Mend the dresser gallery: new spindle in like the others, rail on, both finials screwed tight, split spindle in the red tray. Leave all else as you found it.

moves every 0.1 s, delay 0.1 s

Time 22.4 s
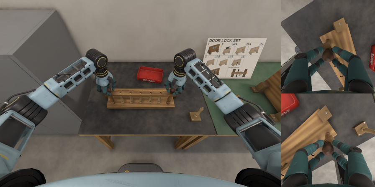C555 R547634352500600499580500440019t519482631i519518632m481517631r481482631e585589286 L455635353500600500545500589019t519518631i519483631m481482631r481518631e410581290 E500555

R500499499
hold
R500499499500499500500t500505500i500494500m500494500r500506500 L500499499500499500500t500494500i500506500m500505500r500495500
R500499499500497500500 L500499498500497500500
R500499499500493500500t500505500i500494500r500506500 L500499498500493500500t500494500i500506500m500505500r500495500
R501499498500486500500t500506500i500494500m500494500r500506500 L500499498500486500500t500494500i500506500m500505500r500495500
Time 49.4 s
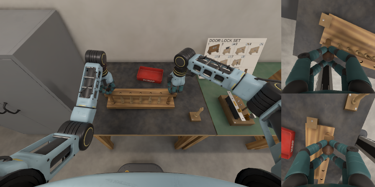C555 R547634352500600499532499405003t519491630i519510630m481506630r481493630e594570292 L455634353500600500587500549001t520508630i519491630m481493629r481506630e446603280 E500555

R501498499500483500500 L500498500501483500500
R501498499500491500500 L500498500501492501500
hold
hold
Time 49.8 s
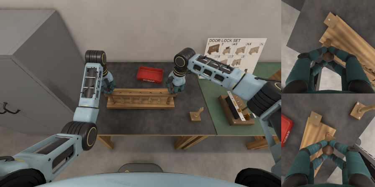C555 R547634352500600499543499410003t519491630i519510630m481506630r481493630e594569293 L455634353500600500581500558001t520508630i519491630m481493629r481506630e448603280 E500555

Rt499506497i501489495m501493497r501509496
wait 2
R501498499500503500500t500503499i500494498m500496498r500505498 L500499500500502500500t499495498i500509496m500508497r500491496
R501498499500506500500t500500501i500500501m500500499r500499500 L500499500500505500500t499500499i500503498m500501499r500499498
R501498499500512500500t500498500i500502500m500502500r500498500 L500498500500512500500t499506501i500496501m500493501r500508501e492499503
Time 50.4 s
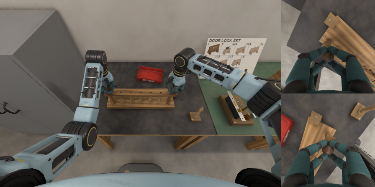C555 R547634352500600499542499409005t519490630i519510631m481507630r481492630e594569293 L455634353500600500582500557002t520508630i519490630m481493630r481506630e448602280 E500555

R501499499500520500500t500496500i500504500m500504500r500496500e500498501 L500498500501520500500t499508501i500494501m500491501r500510501
R501499499501534500500 L500498500501534500500t499509502i500493501m500490502r500511501
R501499499501548500500 L500499499500548500500t499506501i500494501m500492502r500508501
R501499499500561499500i500502500m500502500r500498500 L500499498500560500500t499502500i500498500m500497500r500503500
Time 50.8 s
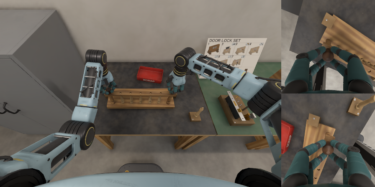C555 R547633352500600500513500401012t519486630i519514631m481511630r481489630e595569292 L455633353499600500595500531017t519517631i519484631m481484631r481517631e444602281 E500555

R501499499500569500500i500500499 L500500498500568500500t500499500
R500499499500573499500 L499500499500573500500m500501500r500499500
R500500499500574500500t500501500 L499500499499575500500m500501500
R500500499500575500500m500498499e496505500 L499500499499575500500
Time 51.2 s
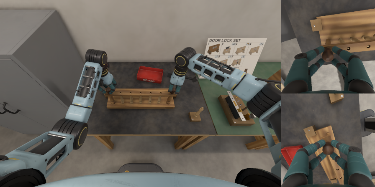C555 R547633352500600500450500413012t519486630i519514630m481513630r481487630e594571292 L455633353499600501594501467017t519516631i519483631m481483631r481517631e436601282 E500555

R500500499500575500500 L499499498499575499500
R500499498500576500500r500501500 L500499498499575499500
R500499498500576499500m500498499 L500499498500575499500
R500499499500576499500i500500501m500497499 L500499499500575500500
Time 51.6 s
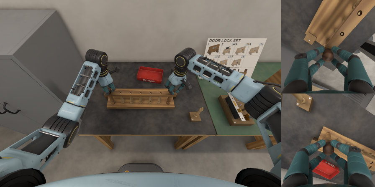C555 R547633352500600500403500476011t519487630i519514630m481512630r481487630e594573291 L455634353499600500541501409017t519516631i519483631m481483631r481517631e429599283 E500555

R500500499500576500500 L499499499500576500500
R500500499500575500500e497506499 L499500499499576500500
R500499498500575500500 L499499499499576500500
R500499498500575500500 L499500499499575500500
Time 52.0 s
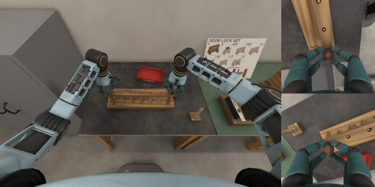C555 R547634352500600500416500554011t519487630i519514631m481511630r481488630e593576291 L455634353499600501461500408017t519516631i519483631m481483631r481517631e422595285 E500555

R500499498500576500500 L500499498500575500500
R500499498500576499500 L500499498500575500500
R500499498500576499500 L500499498500575500500
R500499499500576499500 L499499499499575500500
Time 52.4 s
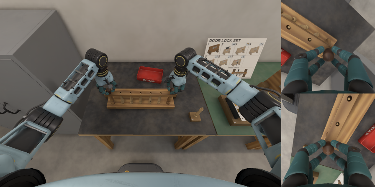C555 R547633352500600499481501598011t519487630i519514631m481511629r481488630e592578290 L455634353499600501407500464017t519516631i519483631m481483631r481517631e417591286 E500555

R500500499501576499500e495508498 L499499499499575500500
R500500499501576499500 L499499499499576500500
R500500498501575499500 L500499499500576500500
R499499498500575500500m500499500 L500499499500576500500
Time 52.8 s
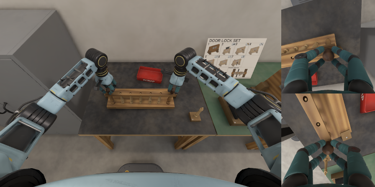C555 R547633352500600499559500581011t519487630i519514631m481510629r481488630e590581289 L455634353500600500410500543017t519516631i519483631m481483631r481517631e414587288 E500555

R499499498500575500500m500500501 L500499499500575500500
R500499499500576500500e493509498 L500499499500575500500
R500500499500576499500 L499499499500575500500
R500500499500576499500 L499500498500576500500
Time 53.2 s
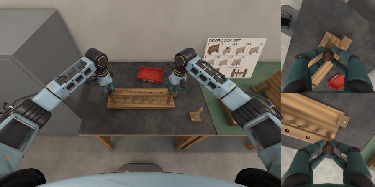C555 R547633352499600499600501503011t519487630i519514631m481511630r481488630e588585288 L455634353500600500479500598017t519516631i519483631m481483631r481517631e411583289 E500555

R500500499500572499500 L500499498500572500500
R500499499501553499500m500500499 L500500499500553500500
R500500499500531499500 L500499499500531500500
R500499499
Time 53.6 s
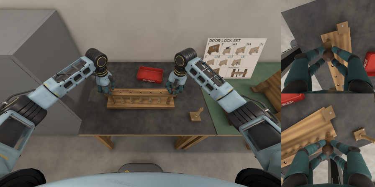C555 R547633352500600499584500446011t519487630i519514631m481511630r481488630e586588287 L455634353500600500538500593017t519516631i519483631m481483631r481517631e410581290 E500555

hold
hold
hold
R500500499501498500500t499503501i500496500m500498501r500498501 L500499499500498500500t500495500i500505500m500505500r500495500
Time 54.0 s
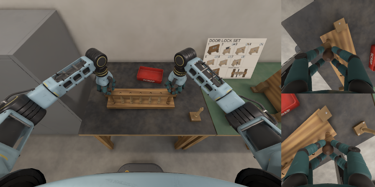C555 R547633352500600499580499440011t519487630i519514631m481511630r481488630e586588287 L455634353500600500544500590017t519516631i519483631m481483631r481517631e410580290 E500555

R500500499501495500500 L500499499500495500500
R501500499500489500500t499504500r500498501 L500500499500489500500t500495500m500505500r500495500
R501500499500481500500t500505500i500501500m500496501 L501500499500481500500t500495500i500505500m500505500r500495500
R500500499500467500500t500506500 L501500499500467500500t500494500i500505500m500505500r500495500
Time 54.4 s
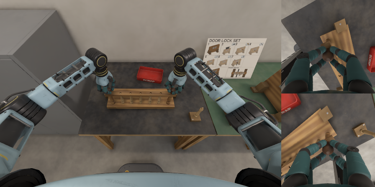C555 R547633352500600499585500448006t519490631i519512631m481510631r481486631e586588287 L455634353500600500536500593007t519511631i519488631m481488631r481512631e410581290 E500555

R500500499500453501500m500496500e507490504 L500499499500453500500t500494500i500499500m500505500r500499500
R501500499500440501500t499502499i500497499r500502499 L500499499500440500500t500497498i500503498m500504498r500497498
R501500499500432501500t499505497i500491497m500492496r500508497 L501499499500432500500t500495496i500508496m500508496r500492496
R501500499500427501500t499508496i500486495m500487494r500513495 L501499499500427500500t499492495i500514494m500513493r500486493
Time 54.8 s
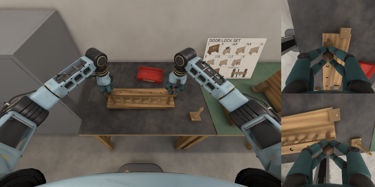C555 R547633352500600500600500502003t519492631i519511631m481508631r481488630e589584288 L455633353500600500480500598003t519509631i519489630m481490631r481510631e411583290 E500555

R501499499500425501500t499510495i500486494m500486493r500513495 L501499499500425500500r500487495
R500499499500424501500t499509496i500488495 L500498499501424500500t499493497i500510496r500489495
R500499499500424500500 L501498499501424500500
R500498498500424500500e505487505 L501498499500424500500
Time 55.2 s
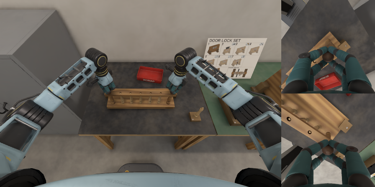C555 R547633352500600499568500574000t520494630i519509630m481506630r481491629e590581289 L455634353500600500416500553000t519507630i519492630m481492630r481508630e414587288 E500555

R500498498500425501500 L500498499500425500500
R500498498500425501500 L501498499500425500500
R500498498500425501500 L500497499501424500500
R500498498500424500500 L501497499501424500500
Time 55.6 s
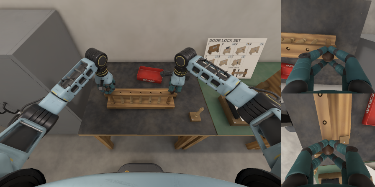C555 R547633352500600500494500600000t520494630i519509630m481506630r481491629e592578289 L455633353500600500403500476000t519507630i519492630m481492630r481508630e417591287 E500555

R500498498500424500500 L500497499501424500500
R500498498500424500500 L500497499501424500500
R501498498499424500500e501488505 L500497498501424500500
R501498498499424500500 L500497499501424500500
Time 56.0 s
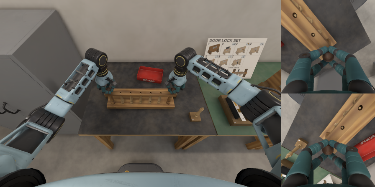C555 R547633352500600500423500564000t520495630i519509630m481506630r481491629e593576290 L455633353500600500451500413000t519507630i519492630m481493630r481508630e422595285 E500555

R501497498499424500500 L501497498500424500500
R501497498500425501500 L501497499500425500500
R501497498500425501500 L501497498501425500500
R501497498500425501500 L501497498501425500500
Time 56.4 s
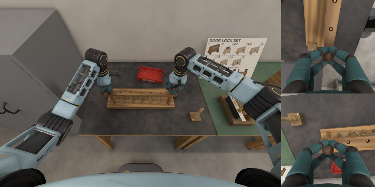C555 R547633352500600499402499478000t520495630i519509630m481506630r481491629e594573291 L455633353500600500539500408000t519507630i519492630m481493630r481508630e428598283 E500555

R501497498500424500500 L500498498501424500500e522507497
R501497498500424500500 L500499498500424500500
R501498498500424500500 L500499499500424500500
R501500499500424500500 L500500499500424500500
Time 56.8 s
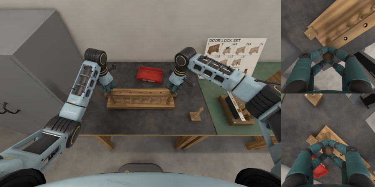C555 R547633352500600499440499420000t520495630i519509630m481506630r481491629e594571292 L455633353500600500590500456000t519507630i519492630m481493630r481508630e435601282 E500555

R501499499500424500500e500492503 L501500499500425500500
R501499499500425500500 L501499498500425501500
R501499499500428500500 L501499498500428501500
R501499499500447500500 L500499498500447501500
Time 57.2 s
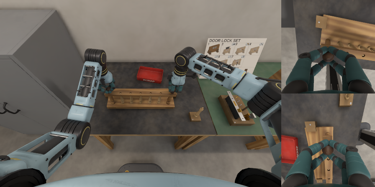C555 R547633352500600499525499403000t520495630i519509630m481506630r481491629e594569293 L455633353501600500591499542000t519507630i519492630m481493630r481508630e444602281 E500555

L500499498500469501500
R500499499
hold
Lt499496498i500506497m500506497r500493497
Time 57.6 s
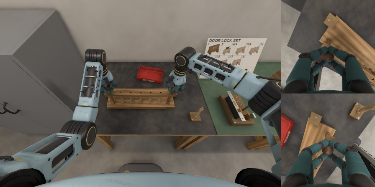C555 R547632352500600499542499409000t520495630i519509630m481505630r481491629e594568293 L455632353500600500581500558000t519507630i519492630m481493630r481508630e447602280 E500555

hold
R500498499t498506497i500490496m500490495r500508497 L500498500t499497499i500505498m500505498r500494498e494498503
R500494499t498505498i500492497m500491496r500507498 L501493501501500500500i500504498m500505498r500495498e479496506
R500489497t499504498i500493497m500492497r500505498 L500488499t499498500m500504499r500496499e460493509
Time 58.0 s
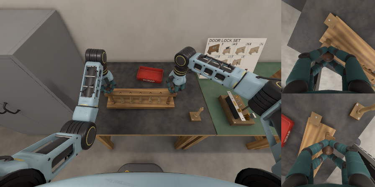C555 R547632352500600499542499409000t520495630i519509630m481506630r481491630e594568293 L455632353499600500581500558000t519507630i519492630m481492630r481508630e445602281 E500555

R500486489m500493497r500505498 L499486491i500503499m500503499e443491508
R500487478500499500500t499504499i500494498m500494498r500504499 L498488479e438491502
R499490460t498503499i500495498 L498492460t499497499i500504499m500504499r500495498e435495490
R500495445r500504499 L499497443i500505498m500505498e437498478
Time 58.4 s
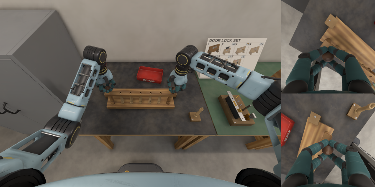C555 R547628347500600500543500410000t520494631i519509630m481506631r481491630e598567290 L455628349499600502581500558000t519507630i519491630m481492630r481508631e428600281 E500555

R500501436500500500500m500495497 L500503433e446503469
R500509436r500503498 L501509433m500505498e458507464
R500521446 L501521443e472509463
R500534459 L500534457e482510465
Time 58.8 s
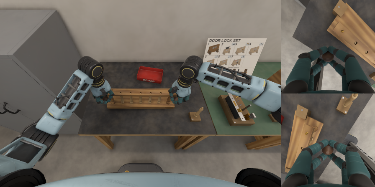C555 R547630329501600501543500410000t520494631i519509630m481506630r481491630e607568283 L454630331499600503581499558000t519507630i519491630m481492630r481508631e413602271 E500555

R499549474i500496498m500495498r500503499 L500549473e490510470
R499561485 L500561485498500499500t499498499i500504499m500504499r500496498e496510475
R499568493 L500568492e501510480
R500571496 L499571496e505509484
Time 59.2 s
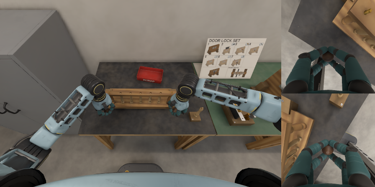C555 R547650323500600499543499410000t520494631i519509630m481506630r481491630e607574280 L455650324500600500581500559000t519507630i519491631m481492631r481508631e411605263 E500555

R500570497 L499570497e507509488
R500565498 L499566497t499497499r500495498e509508491
R500549498 L500550498
R500533498 L500533498
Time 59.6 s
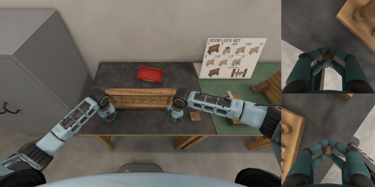C555 R547669323500600499543499410000t520494631i519509630m481506630r481491630e602581280 L454669323500600499581500558000t519507630i519491631m481492631r481508630e413608259 E500555

R500519499 L500519499
R500512499 L500513499
R500507499 Lr500496498
R500504499
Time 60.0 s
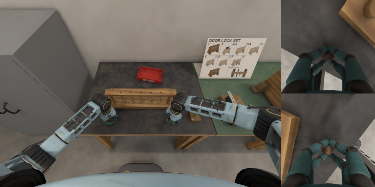C555 R547673323500600499543499410000t520494631i519509630m481506630r481491630e600583280 L454673324500600500581500558000t519507631i519491631m481492631r481508630e414608259 E500555

hold
hold
hold
Rt499500500i500497499m500497499r500501500 Lt499500500i500501499m500501499r500499499
R500500499t499492500i500505500m500506500r500494500 L500499499t499512501i500490501m500490501r500510501
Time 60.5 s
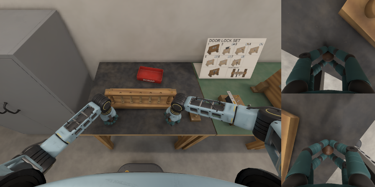C555 R547673323500600500543500410000t520495630i519509630m481506630r481491630e600584280 L454673324500600500581500558000t519507631i519491631m481492631r481508630e414609259 E500555

R500499499t499483501i500513501m500516501r500486501 Lt499524501i500478501m500477501r500522501
Rt499481501i500516501m500519501r500485501 L500498499t499526501i500475501m500474501r500525501
R500496499t499485500i500513501m500517500r500487501 L500496499t500519500i500480500m500479500r500520500
R500491499t499493500m500508500r500493501 L500491499t500508499i500490499m500489499r500511499
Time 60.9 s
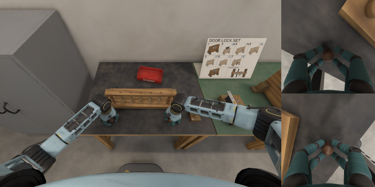C555 R547673322500600500543499410031t519476631i519523631m481523631r481477631e600583280 L455673323500600500581500558048t518532632i519469632m481469632r481531632e414608259 E500555

R499476500t500498500i500503500r500497500 L500473500m500496499
R497460501 L502453502r500501500
R489450506t500501500 L507438505
R482448510 L512431509e502492522
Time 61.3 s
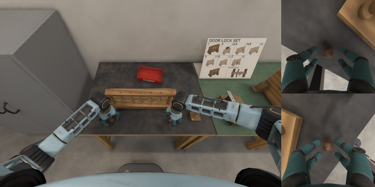C555 R546664323500600500543500410036t519474631i519526631m481526631r481474631e603580280 L455662324500600501581499558054t518535631i519465631m481465631r481535631e413608260 E500555

R475453513500502500500 L516429512e508491530
R473461514502506500500 L517429514e513489534
R475473511505515501500 L519434515e517489536
R480484509509523501500 L520440514499502500500e518487536
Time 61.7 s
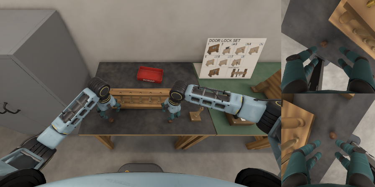C555 R539652327500600501540501408035t519474631i519526631m481526631r481474631e600577285 L460643328500600501581499558054t518535631i519465631m481465631r481535631e415605268 E500555

R484493505512530502500 L522453514500513499500e515485535
R486497503513532503500 L523465514500525498500
R486500503513534505500 L523479514501535497500
R486500503513534506500 L523488514501540496500
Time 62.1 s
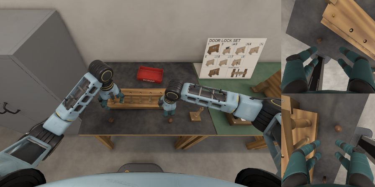C555 R534649329500599513510513401035t519474631i519526631m481526631r481474631e598580284 L466629332501600501589499546054t518535631i519465631m481465631r481535631e420600278 E500555

R486501503514534507500e496510496 L524494514501542496500e503482523
R487501503514533508500 L524497514502543496500e497475525
R487502503514533510500 L524498514503543496500e495472525
R487501503514532511500 L523498514503543495500e499476522
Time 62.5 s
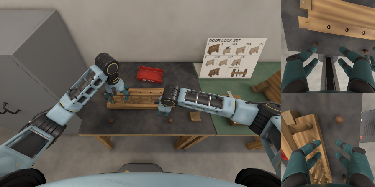C555 R530649331501596527473526407035t519474631i519526631m481526631r481474631e597583283 L474627337505600500600495502054t518535631i519465631m481465631r481535631e420594286 E500555

R486501502513532512500 L523498514503543495500e506481519
R486501502513532513500 L524498514504542495500
R487501503513531514500 L524498514505542495500
R487502503514531515500 L524498514505542495500
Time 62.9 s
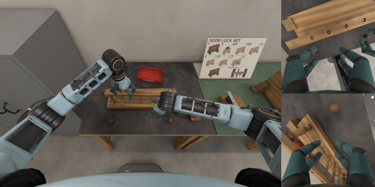C555 R526650333500592540440532427035t519474631i519526631m481526631r481474631e595588280 L482626341509600500590491457054t518535631i519465631m481465631r481535631e423588291 E500555

R487502503514530516500 L524498514506543495500
R487502502514530517500 L524498515506543495500
R487501502514529519500 L524499514507543496500
R487502502514528520500 L524498514507542496500
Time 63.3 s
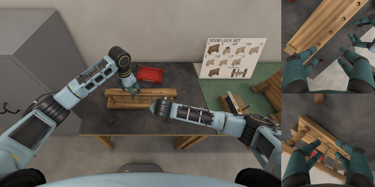C555 R522650334501585553415528455035t519474631i519526631m481526631r481474631e592594277 L490626346514599499561491421054t518535631i519465631m481465631r481535631e428585295 E500555

R487501503514527521500 L525498514508542496500
R487503503513526521500 L524500514508541495500
R488508502512524520500 L521509512507536496500
R490513501511520517500 L516519509506529497500
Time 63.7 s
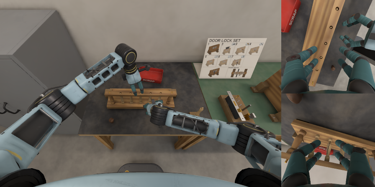C555 R518651336500577564402512485035t519474631i519526631m481526631r481474631e588601272 L497626351518598499520496402054t518535631i519465631m481465631r481535631e434582298 E500555

R493514500508513512500 L510521505504518498500
R496512500 L505517502
R498508499502503503500 L502510500502504499500
R499505499 L500506499
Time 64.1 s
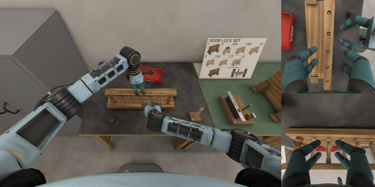C555 R516655336501571570400500501035t519474631i519526631m481526631r481474631e585604269 L501632353520598499500499400054t518535631i519465631m481465631r481535631e437582298 E500555

hold
hold
hold
R500500499
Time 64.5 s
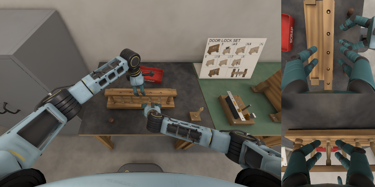C555 R516656336501571571400500501035t519474631i519526631m481526631r481474631e585604268 L501633353520598500499500400054t518535631i519465631m481465631r481535631e436583298 E500555

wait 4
L499498498
hold
hold
hold
L499512498t500495500i500505500m500505500r500495500
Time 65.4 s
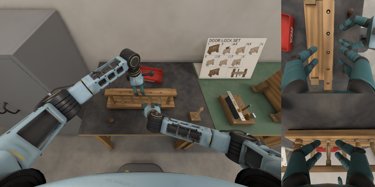C555 R516656336501571571400500501035t519474631i519526631m481526631r481474631e585604268 L501633353520598500499500400054t518535631i519465631m481465631r481535631e436583298 E500555

L499523498499499500500
L499529498t500495500i500505500m500505500r500495500
L499525498t500495500i500505500m500505500r500495500
L499517498t500495500i500505500m500505500r500495500
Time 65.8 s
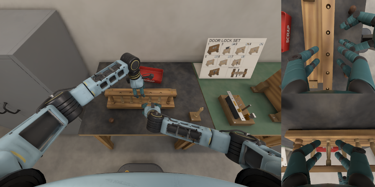C555 R516656336501571571400500501035t519474631i519526631m481526631r481474631e585604268 L500640353520598499499499400043t518529631i519470631m481470631r481530631e437585296 E500555

L499509499t500495500i500505500m500505500r500494500
Lt500495500i500505500m500505500r500494500
Lt500495500i500505500m500505500r500494500
Lt500495500i500505500m500505500r500494500
